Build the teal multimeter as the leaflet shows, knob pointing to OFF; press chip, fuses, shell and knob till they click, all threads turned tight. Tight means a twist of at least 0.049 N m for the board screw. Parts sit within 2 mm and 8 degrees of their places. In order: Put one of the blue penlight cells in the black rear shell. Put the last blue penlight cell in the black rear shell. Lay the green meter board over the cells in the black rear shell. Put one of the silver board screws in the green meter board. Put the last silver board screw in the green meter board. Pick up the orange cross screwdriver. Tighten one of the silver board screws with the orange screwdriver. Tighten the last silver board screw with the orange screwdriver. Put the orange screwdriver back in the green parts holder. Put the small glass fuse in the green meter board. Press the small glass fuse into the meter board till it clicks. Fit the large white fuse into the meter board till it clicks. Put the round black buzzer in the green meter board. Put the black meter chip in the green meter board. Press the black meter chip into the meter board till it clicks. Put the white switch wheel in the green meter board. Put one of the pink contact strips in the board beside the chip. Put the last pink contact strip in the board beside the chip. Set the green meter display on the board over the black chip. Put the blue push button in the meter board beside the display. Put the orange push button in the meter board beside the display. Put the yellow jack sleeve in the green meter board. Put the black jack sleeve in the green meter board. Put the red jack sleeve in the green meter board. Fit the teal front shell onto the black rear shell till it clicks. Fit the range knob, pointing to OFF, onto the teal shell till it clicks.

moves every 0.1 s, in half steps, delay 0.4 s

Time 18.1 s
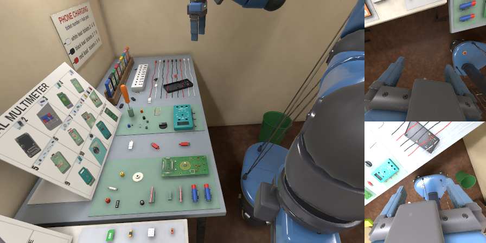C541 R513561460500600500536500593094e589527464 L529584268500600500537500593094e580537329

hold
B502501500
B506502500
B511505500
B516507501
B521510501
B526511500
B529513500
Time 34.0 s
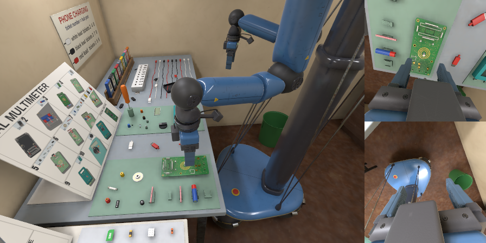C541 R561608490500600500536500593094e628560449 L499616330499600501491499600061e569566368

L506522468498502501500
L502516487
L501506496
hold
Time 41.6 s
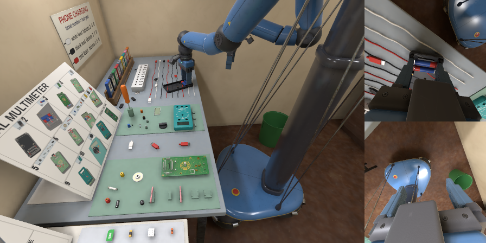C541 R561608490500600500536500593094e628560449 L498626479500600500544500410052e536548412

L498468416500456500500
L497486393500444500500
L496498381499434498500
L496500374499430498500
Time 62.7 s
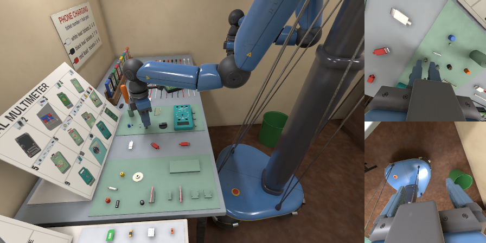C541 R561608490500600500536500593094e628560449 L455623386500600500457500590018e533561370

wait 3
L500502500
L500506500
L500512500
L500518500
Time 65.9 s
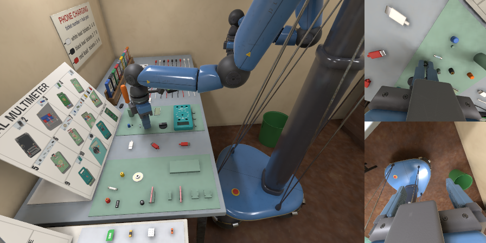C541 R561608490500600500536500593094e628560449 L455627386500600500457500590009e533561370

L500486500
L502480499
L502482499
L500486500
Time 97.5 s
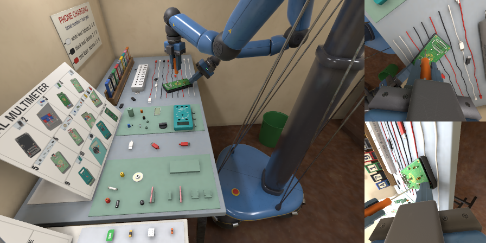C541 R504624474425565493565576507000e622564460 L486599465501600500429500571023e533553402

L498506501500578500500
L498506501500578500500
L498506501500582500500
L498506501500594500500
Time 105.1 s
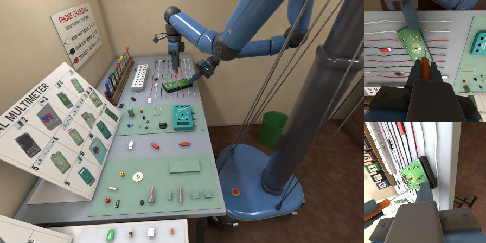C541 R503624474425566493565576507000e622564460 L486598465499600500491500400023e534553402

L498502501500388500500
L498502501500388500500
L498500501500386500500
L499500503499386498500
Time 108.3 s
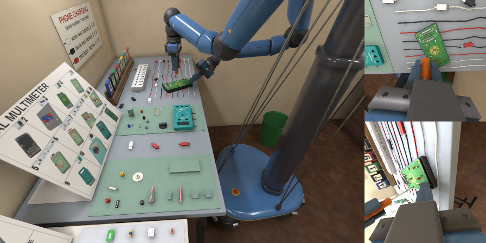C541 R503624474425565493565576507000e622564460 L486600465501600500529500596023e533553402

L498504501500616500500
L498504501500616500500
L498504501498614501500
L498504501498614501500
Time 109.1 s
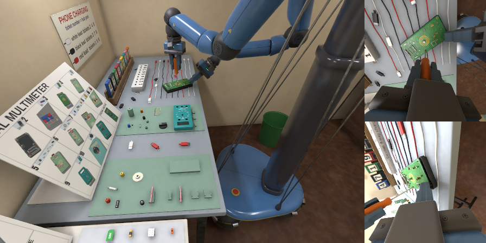C541 R503624474425565493565576507000e622564460 L486600465500600500584500446023e533552403

L498502501501608502500
L498494501501566502500
L498486501498516501500
L498488501498456501500
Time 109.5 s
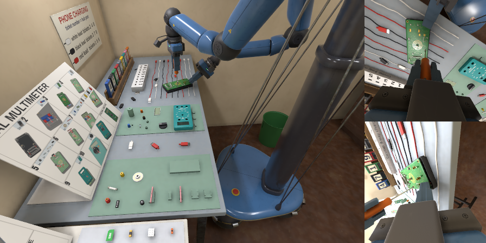C541 R503624474425565493565576507000e622564460 L486600465500600500513500401023e533553402

L498496501500408500500
L498500501500390500500
L498500501499388498500
L499502503500386500500
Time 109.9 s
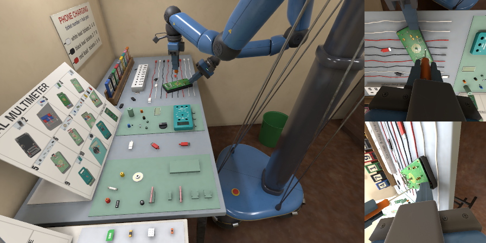C541 R503624474425566493565576507000e622564460 L486598465499600500490500401023e534553402

L499502503500386500500
L500500500500388500500
L498500501500386500500
L498500501500386500500
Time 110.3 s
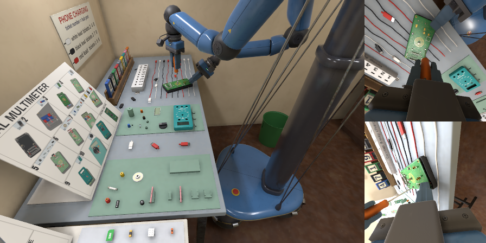C541 R503624474425566493565576507000e622564460 L486597465500600500567500426023e533552403

L498500501500386500500
L498500501502386499500
L499502503502386499500
L499502503499386498500
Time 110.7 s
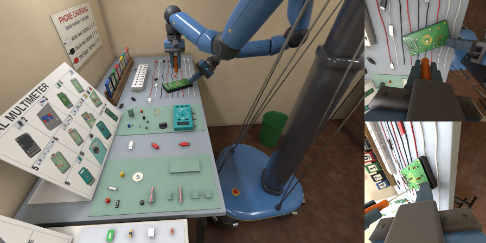C541 R503624474425566493565576507000e622564460 L486598465500600499600500503023e533552403

L498500501499386498500
L498500501500386500500
L498500501500386500500
L499500503500386500500
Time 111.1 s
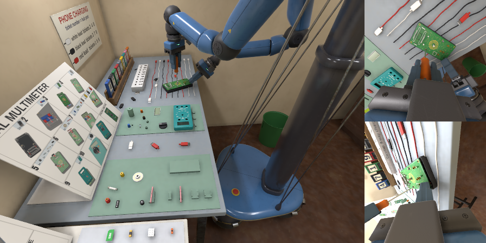C541 R503624474425566493565576507000e622564460 L486598465500600500553500585023e533552403

L499500503500386500500
L498500501500388500500
L498502501500388500500
L498502501500386500500
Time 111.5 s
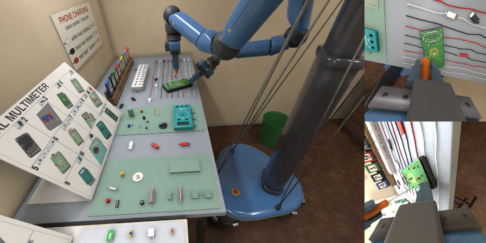C541 R503624474425566493565576507000e622564460 L486598465501600500480500598023e533552403

L498502501500394500500
L498510501500434500500
L500518500500476500500
L500514500
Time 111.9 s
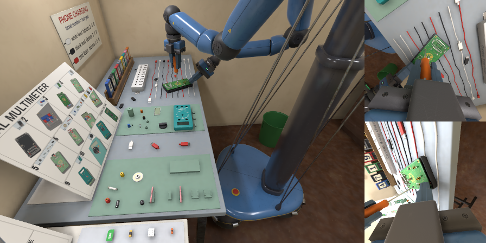C541 R503624474425566493565576507000e622564460 L486598465500600500412500548023e533552403

hold
L498504501
hold
L498504501500510500500
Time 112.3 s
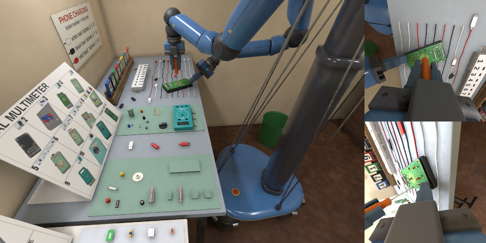C541 R503624474425566493565576507000e622564460 L486600465500600501400500509023e534553402

L498504501500550500500
L498504501500592500500
L498504501500612500500
L498504501500616500500
L498504501498614501500
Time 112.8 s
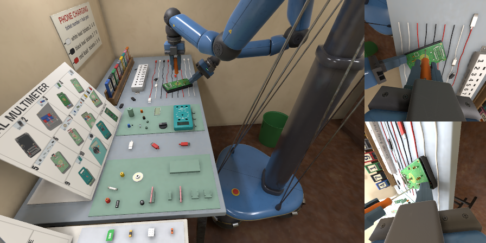C541 R503624474425565493565576507000e622564460 L486600465500600501401500512023e534553402

L498504501498616501500
L498504501500616500500
L498504501500616500500
L498504501500616500500
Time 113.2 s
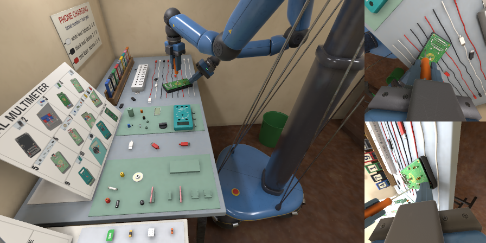C541 R503624474425565493565576507000e622564460 L486600465500600501437500577023e534553402

L498504501500616500500
L498504501498616501500
L498504501498616501500
L498504501500616500500
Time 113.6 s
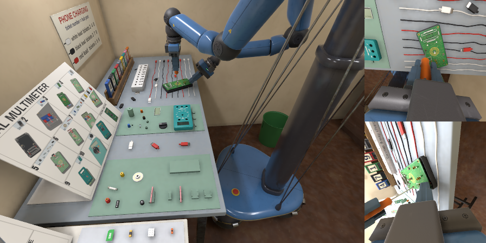C541 R503624474425565493565576507000e622564460 L486600465500600500518500598023e533553402

L498504501500616500500
L498504501498616501500
L498504501498616501500
L498504501500616500500
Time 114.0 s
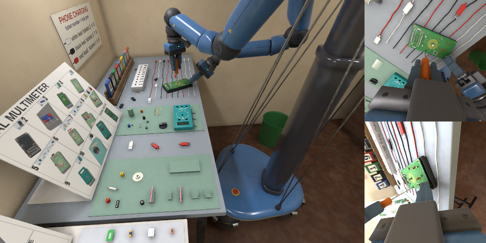C541 R503624474425565493565576507000e622564460 L486600465500600500587500549023e533553402

L498504501500616500500
L498502501500616500500
L498502501500616500500
L498502501500614500500
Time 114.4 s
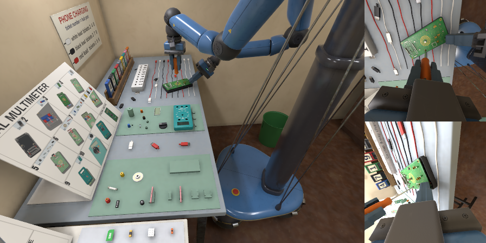C541 R503624474425565493565576507000e622564460 L486600465500600500594500465023e534553403

L498502501500606500500
L498494501500566500500
L498486501500514500500
L498486501498454501500
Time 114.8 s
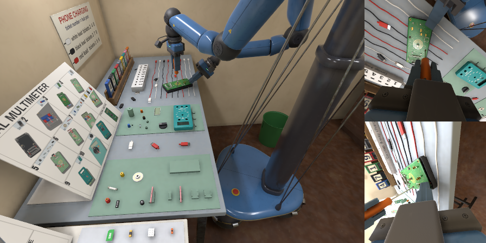C541 R503624474425566493565576507000e622564460 L486600465500600500522500403023e534553402

L498494501498408501500
L499500503500390500500
L499502503500388500500
L498502501500386500500
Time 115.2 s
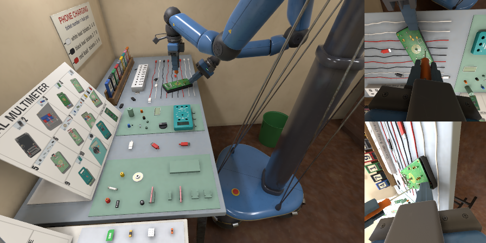C541 R503624474425566493565576507000e622564460 L486598465500600500490500400023e533553402

L498500501500386500500
L498500501500386500500
L498500501500386500500
L498500501500386500500
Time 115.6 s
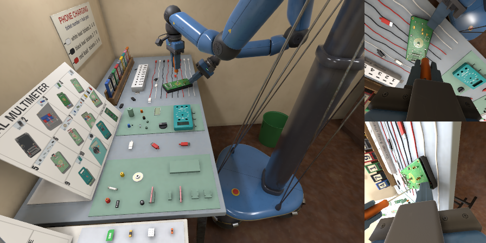C541 R503624474425566493565576507000e622564460 L486598465499600500558500419023e533552403

L499500503500386500500
L499500503500386500500
L500502500502386499500
L500502500502386499500
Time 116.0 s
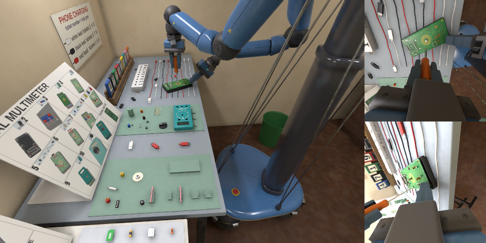C541 R503624474425566493565576507000e622564460 L486598465500600499600500492023e533552403

L498500501499386498500
L499500503499388498500
L499500503500388500500
L498500501500386500500
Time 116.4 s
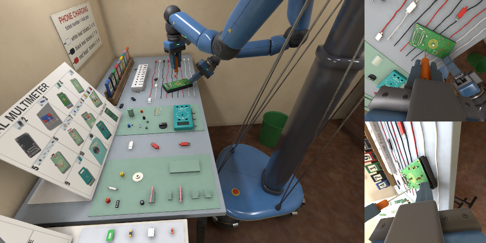C541 R503624474425566493565576507000e622564460 L486598465500600500562500579023e533553402

L498500501500386500500
L498502501500386500500
L498502501500386500500
L498500501500386500500
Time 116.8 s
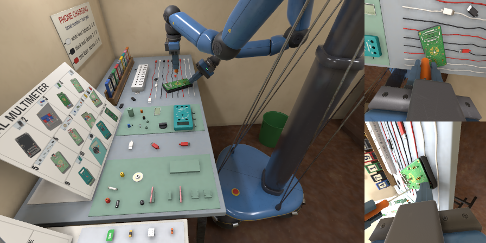C541 R503624474425566493565576507000e622564460 L486597465501600500491500600023e533552403

L498502501500394500500
L498510501500434500500
L499518503500486500500
L499514503500544500500
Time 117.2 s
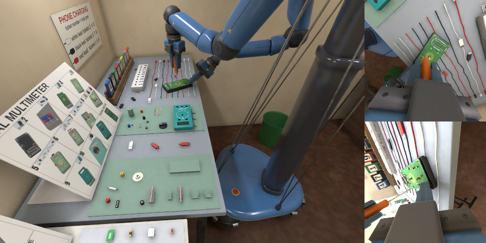C541 R503624474425566493565576507000e622564460 L486598465500600500418500557023e533552402

L498506501500592500500
L498502501500610500500
L498502501500614500500
L498502501500614500500
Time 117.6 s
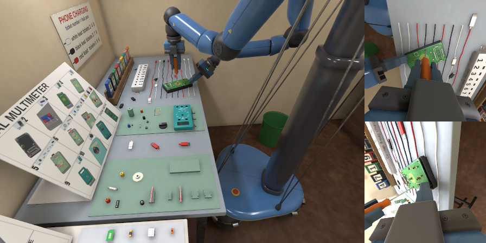C541 R503624474425566493565576507000e622564460 L486599465500600501401500512023e534553402

L498502501500614500500
L498502501500614500500
L498502501498614501500
L498502501498614501500
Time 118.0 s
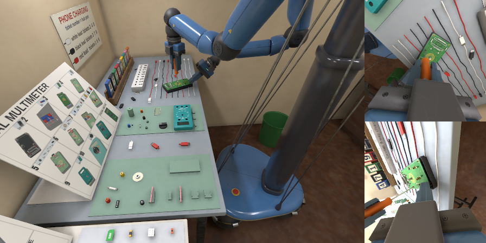C541 R503624474425565493565576507000e622564460 L486600465500600501446500584023e533553402

L498502501500612500500
L498502501500612500500
L498502501498614501500
L498502501498614501500
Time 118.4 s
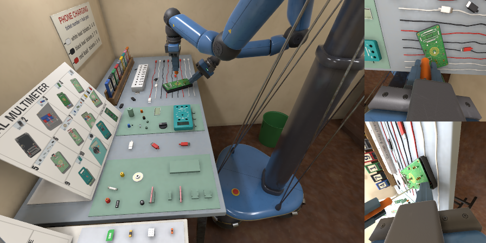C541 R503624474425565493565576507000e622564460 L486600465500600500530500595023e533553402

L498502501500614500500
L498502501500614500500
L498502501500614500500
L498502501498614501500
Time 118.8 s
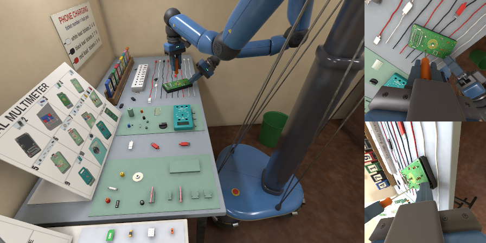C541 R503624474425566493565576507000e622564460 L486600465500600500587500549023e533552402

L498502501498614501500
L498502501500614500500
L498502501500614500500
L498502501500612500500
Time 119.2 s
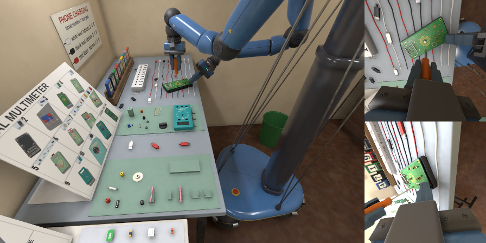C541 R503624474425566493565576507000e622564460 L486600465500600500593500464023e534553402

L498502501500604500500
L498502501500566500500
L498502501500524500500
hold
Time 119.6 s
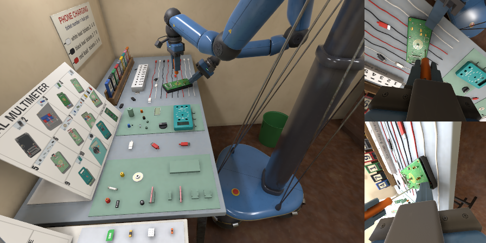C541 R503624474425565493565576507000e622564460 L486600465500600500533500405023e534553402

hold
L498492501
L498484501498492501500
L498486501498452501500
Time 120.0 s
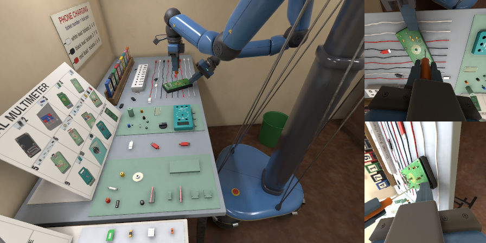C541 R503624474425565493565576507000e622564460 L486600465500600500483500402023e534553402

L499496503500408500500
L499500503500390500500
L498500501500388500500
L498500501500386500500
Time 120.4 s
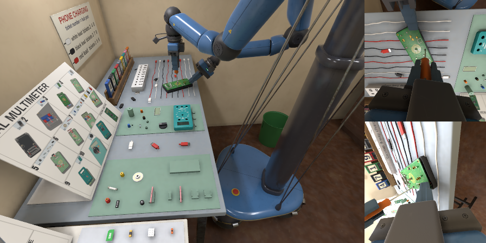C541 R503624474425566493565576507000e622564460 L486598465499600500485500401023e534553402

L498502501500386500500
L498502501500386500500
L498500501500386500500
L499500503500386500500
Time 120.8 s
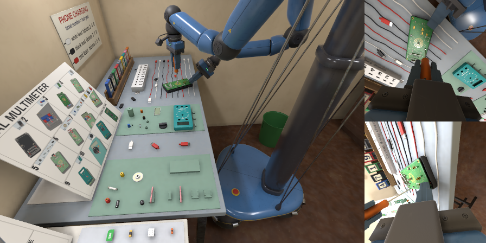C541 R503624474425566493565576507000e622564460 L486597465499600500567500425023e534552403

L499500503500386500500
L498500501502386499500
L498500501502386499500
L498502501499388498500
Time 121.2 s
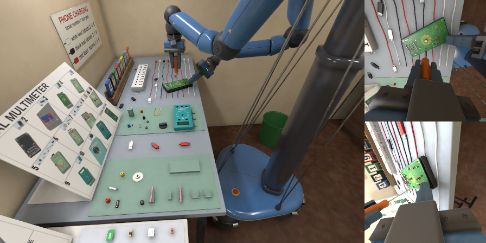C541 R503624474425566493565576507000e622564460 L486598465499600499600500492023e533552403

L499500503499388498500
L499500503500386500500
L498500501500386500500
L500500500500386500500
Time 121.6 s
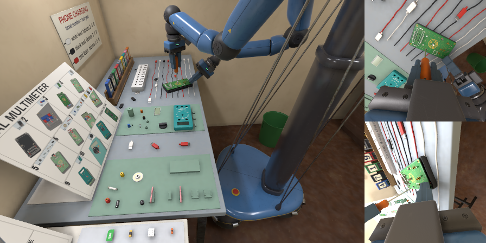C541 R503624474425566493565576507000e622564460 L486598465500600500562500579023e533552403

L498500501500386500500
L498502501500386500500
L498502501500386500500
L499500503500386500500
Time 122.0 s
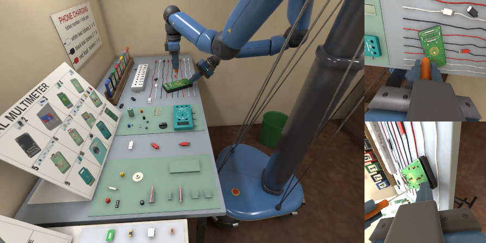C541 R503624474425566493565576507000e622564460 L486598465501600500491500600023e533552403

L499502503500394500500
L498510501500434500500
L498518501500486500500
L498514501500546500500
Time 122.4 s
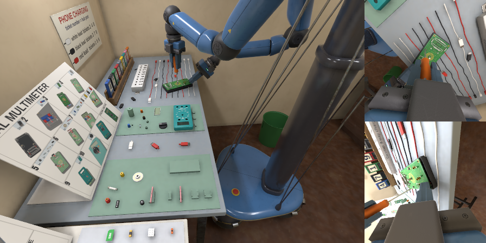C541 R503624474425566493565576507000e622564460 L486598465500600500412500548023e533552402

L500506500500592500500
L498502501500610500500
L498502501500612500500
L498502501500614500500
